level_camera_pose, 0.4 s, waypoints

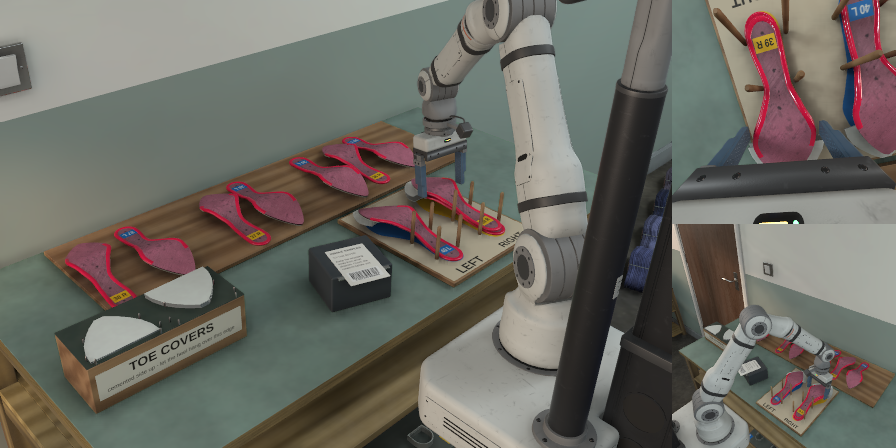R 233 773 1455, 9 99 -11, -83 1 -56, 96. Base. Camera 833, 0 51 86, 100 -1 0
R558693614509599489417501444096 B500500500

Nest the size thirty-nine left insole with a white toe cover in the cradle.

R549683617508599494420503441100
